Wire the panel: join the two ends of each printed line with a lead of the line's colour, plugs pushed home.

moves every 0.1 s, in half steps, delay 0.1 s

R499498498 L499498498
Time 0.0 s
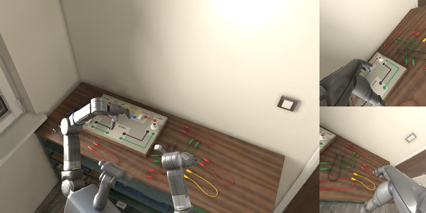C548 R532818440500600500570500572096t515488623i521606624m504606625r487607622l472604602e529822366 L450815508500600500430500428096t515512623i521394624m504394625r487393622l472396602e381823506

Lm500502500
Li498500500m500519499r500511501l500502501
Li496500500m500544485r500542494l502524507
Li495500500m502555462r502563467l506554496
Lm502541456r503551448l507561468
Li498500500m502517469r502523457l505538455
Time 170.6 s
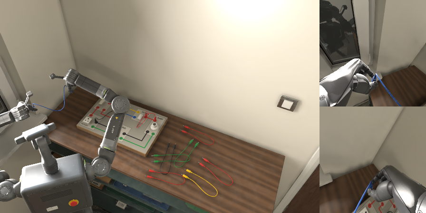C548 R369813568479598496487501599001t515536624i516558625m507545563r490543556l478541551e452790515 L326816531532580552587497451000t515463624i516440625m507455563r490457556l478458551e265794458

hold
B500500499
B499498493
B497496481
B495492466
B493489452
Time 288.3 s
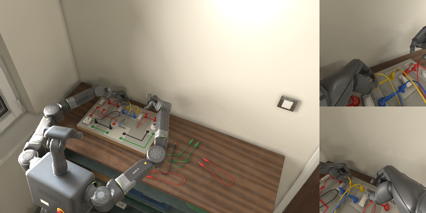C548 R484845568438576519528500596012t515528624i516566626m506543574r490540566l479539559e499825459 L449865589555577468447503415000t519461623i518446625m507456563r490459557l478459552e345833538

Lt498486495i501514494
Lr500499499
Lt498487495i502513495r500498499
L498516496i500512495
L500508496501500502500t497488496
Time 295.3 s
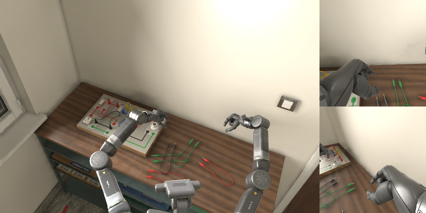C548 R599833515446584491482498598012t515528624i515565625m506543574r490540566l478539560e617816423 L515838521563577487477502403018t515476625i515430626m506457575r491460566l479461559e428821446

R478504478507464479500 L534514385497498499500
R478506478509464478500 L534518385
R478506478510464479500 L533520387496498500500
R477504476512464479500 L529524398
R477506476512464480500 L527530411e485500488
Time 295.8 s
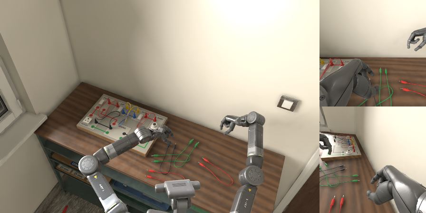C548 R594835511466593485454497589012t515528624i515565625m506543574r490540566l478539560e611814425 L522843495563576487479501402018t515476625i515430626m506457575r491460566l479461559e418819439

R478506475515464481500 L520540434e489502492
R479508477516464483500 L514544453
R479510477516464483500 L507530474
R479510477516464483500 L503512487
R479510477517464485500
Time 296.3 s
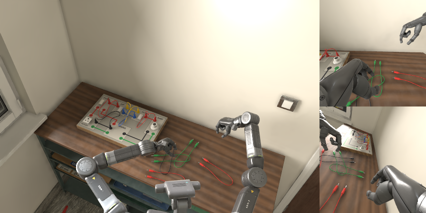C548 R590837506485598489429496570012t515528624i515565625m506543574r490540566l478539560e616815423 L525851485563576487479500402018t515476625i515430626m506457575r491460566l479461559e416820437

R481510476518464487500e519504488 L501498497
R481510476521464487500
R481510476521464489500
R482512478522464491500
R482514478521466492500
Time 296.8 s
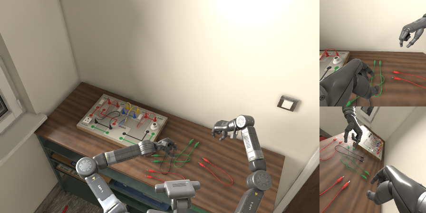C548 R586840502496600503411495546012t515528624i515565625m506543574r490540566l478539560e622817420 L525851485563576486479500402018t515476625i515430626m506457575r491460566l479461559e416820437

R484514477521466494500
R485516479522464495500
R487516478522464495500
R487518478523464497500
R487518479523464497500
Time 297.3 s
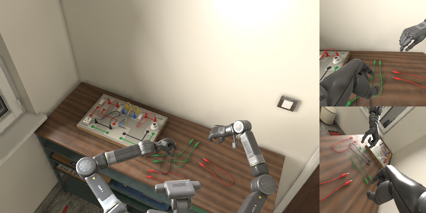C548 R582845498498598521402494517012t515528624i515565625m506543574r490540566l478539560e627822417 L525851485563576486479500402018t515476625i515430626m506457575r491460566l479461559e416820437

R488518481524464499500e519522488
R488520481523464502500
R490522480522464504500
R491522482522464504500
R492522484523464506500
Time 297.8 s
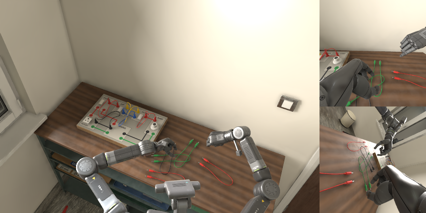C548 R579850495488592538401493487012t515528624i515565625m506543574r490540566l478539560e632829414 L525851485563576486479500402018t515476625i515430626m506457575r491460566l479461559e416820438

R492524484523464506500
R493524486522464509500
R496524487521466510500
R496526488520466512500
R496526488520464512500e497530499
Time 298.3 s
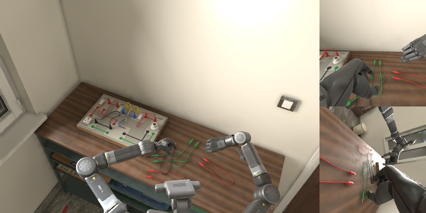C548 R577855492470582548410491458012t515528624i515565625m506543574r490540566l478539560e633838413 L525851485563576486479500402018t515476625i515430626m506457575r491460566l479461559e416820438

R497526490521464514500e493528504
R497528490519464515500
R499530494517464516500
R499530494518464518500
R498534496515466517500
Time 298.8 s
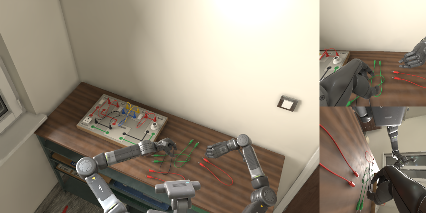C548 R575862491446569548428490432012t515528624i515565625m506543574r490540566l478539560e630845414 L525851485563576486479500402018t515476625i515430626m506457575r491460566l479461559e416820437

R499546494511478513500
R497556495504490504500
R497542495
R498518496
hold
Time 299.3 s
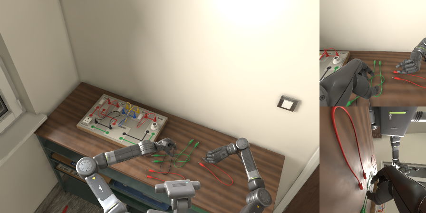C548 R575872490438564545435490425012t515528624i515565625m506543574r490540566l478539560e628851415 L525851485563576486479500402018t515476625i515430626m506457575r491460566l479461559e416820437

hold
hold
hold
R502498499 L500500500
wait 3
R501514497500498500500
R502532499e495508503
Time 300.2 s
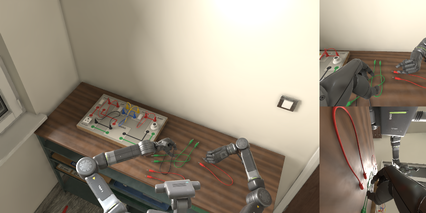C548 R575872490438564545435490425012t515528624i515565625m506543574r490540566l478539560e628851415 L525851485563576486479500402018t515476625i515430626m506457575r491460566l479461559e416820438

R502540499e494512501
R502532499e496510500
R501522497 L501496497
R498516496
R499508498
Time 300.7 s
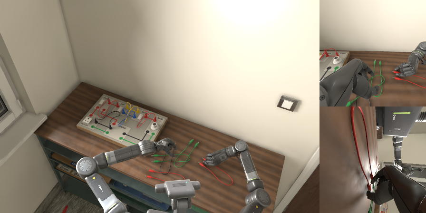C548 R575879491437564544436490424011t514528624i515565625m506543574r490540566l478539560e627853415 L525851485563576486479500402018t515476625i515430626m506457575r491460566l479461559e416820438

R499506498
hold
Rt504499501
Rt505499501
Rt504503501i500496500
Rt503504501
Rt503504500i500495500
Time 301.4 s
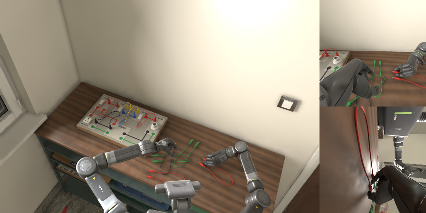C548 R575880490437564545436490424009t512530624i515564625m506543574r490540566l478539560e627854415 L525851485563576486479500402018t515476625i515430626m506457575r491460566l479461559e416820438

Rt503506500i500495500
Rt504506500i501495500
Ri501494500
Ri501494500
Rt504511497i502489496m500500499r500501499l501500499
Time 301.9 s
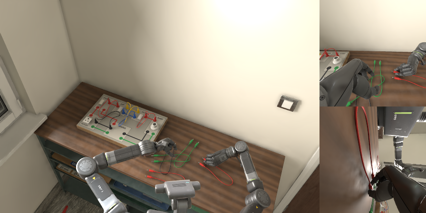C548 R575880490437564545436490424002t512534625i516559626m506543574r490540566l478539560e627854415 L525851485563576486479500402018t515476625i515430626m506457575r491460566l479461559e416820438

Rt505521492i504480491m500500497r500500497l501500497
Rt506530487i505473486
R501494497t505528488i504473486m500500497r500500497l501500497
R503476496i503472486m500500497r500500497l500500497 L502498499
R501446497504500503500m500500497
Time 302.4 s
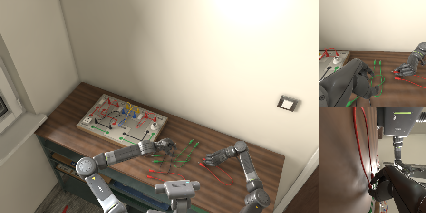C548 R575879490437564544436489424000t511536624i517557625m506544571r491540563l479539556e627853415 L525851485563576486479500402018t515476625i515430626m506457575r491460566l479461559e416820438

R497416495508500507500t507521492i503480491m500500497r500500497l500500498
R494402492513502512500t507513496i502488496m500500497r499500497l500501498e519474493
R493392490516502514500m500500497l500501498e520472490
R491390491519502515500t505514496m500500497r500501497l500501498e518474491
R488390490519502515500m500500497r500501498l500501498e513476494
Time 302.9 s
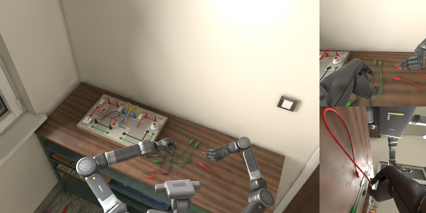C548 R574859490433555550436491424000t514535624i517558626m506544566r490540559l478540553e631847413 L525851485563576486479500402018t515476625i515430626m506457575r491460566l479461559e416820438

R486392489516502514500t501514496m500501498e509478496
R482390487517502516500m500501498r500501499l500501499e508476498
R482390487517502516500e504476500
R481390485517502516500e503476501
R482392487516502514500r499502499e496474506
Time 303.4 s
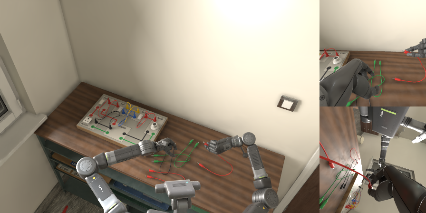C548 R570832488429539558435495424001t513536625i517558626m506545563r490541557l478542551e634842412 L525851485563576486479500402018t515476625i515430626m506457575r491460566l479461559e416820438

R479392486519500515500e495474507
R480390488519500515500e493472508
R482392487519500515500e491470509
R485392488517502516500e488468513
R485390488517502516500e485466514
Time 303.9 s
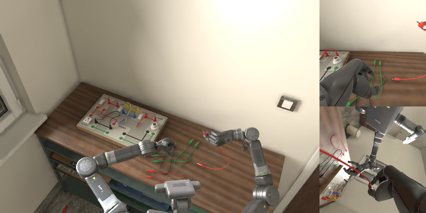C548 R565806485425522563435498424001t513536625i517558626m506545563r490543556l478542551e632834414 L525851485563576486479500402018t515476625i515430626m506457575r491460566l479461559e416820438

R486394489515502512500e481462516
R489398492512500510500e479452515
R491404496508500507500 L512510501500498500500
R495414494 L535530503
R496426496 L555554503500498500500
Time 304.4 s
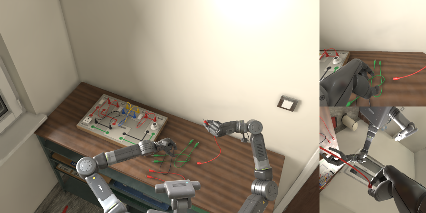C548 R563782484424509565435500424001t513536625i517558626m506545563r490543556l478542551e627823417 L526852485563576487480500402018t515476625i515430626m506457575r491460566l479461559e418821439

R501438497 L568564502501498502500
L565564496501496502500
R500500496 L559556493
R500522496 L543540492
L523520493
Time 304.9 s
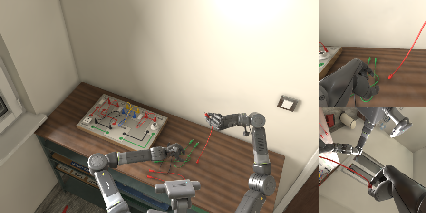C548 R562774484425509565435500424001t513536625i517558626m506545563r490543556l478542551e625820418 L541867485563577488481500402018t515476625i515430626m506457575r491460566l479461559e430827448

L507504496
hold
hold
hold
hold
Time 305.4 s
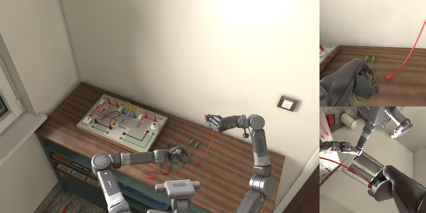C548 R562775483424509565435500424001t513536625i517558626m506545563r490543556l478542551e625820418 L543868485563577488481500402018t515476625i515430626m506457575r491460566l479461559e431828448

R499500498
hold
hold
R499498498
hold
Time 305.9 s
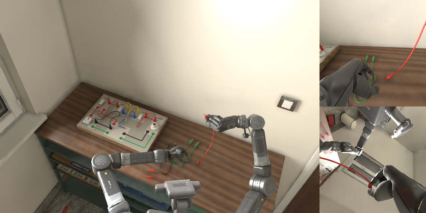C548 R562776484425509565435500424001t513536625i517558626m506545563r490543556l478542551e625820418 L543868485563577488481500402018t515476625i515430626m506457575r491460566l479461559e431828448

hold
L515504499513500507500t500503500i500497500e521494510
L533510499523502515500
L547514495530502521500
L548514494530500521500
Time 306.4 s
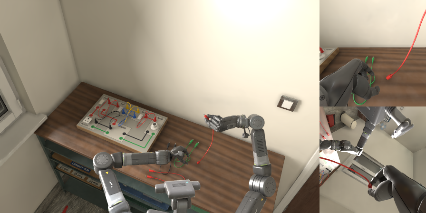C548 R562776484425509565435500424001t513536625i517558626m506545563r490543556l478542551e625820418 L546870485558581495480508402022t515479625i515427626m506457575r491460566l479461559e437827451

L547512492531498518500
L546508490528498515500
L542508490519498511500e557500516
L537506493e544500512
L522504495e526500507
